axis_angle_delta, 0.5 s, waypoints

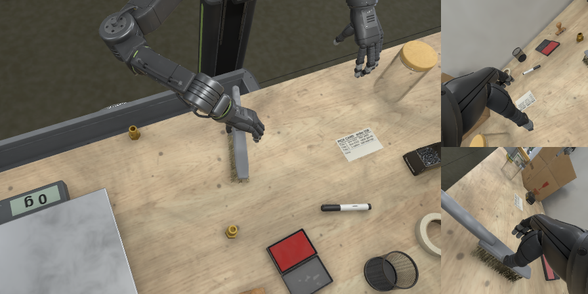R 530 -267 997, 10 3 -99, 34 94 6, 49, tips 13 9 104, 18 70 105, 4 70 105, -10 71 102, -23 72 92. L 523 -21 1185, 0 0 -100, -100 0 0, 81, tips 13 10 103, 18 -89 104, 3 -89 105, -11 -90 102, -24 -88 86. Camera 879 -550 1779, -38 24 -89, 40 91 8

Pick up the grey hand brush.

right position: 0.2 0.0 -4.3; gripper: 4.9; thumb: 0.0 0.0 0.0; index: 0.0 0.0 0.0; middle: 0.0 0.1 0.0; ring: 0.0 0.0 0.0; little: 0.0 0.0 0.0
left position: 0.0 0.0 0.0; rotation: -0.70 -0.71 -0.05 0.1
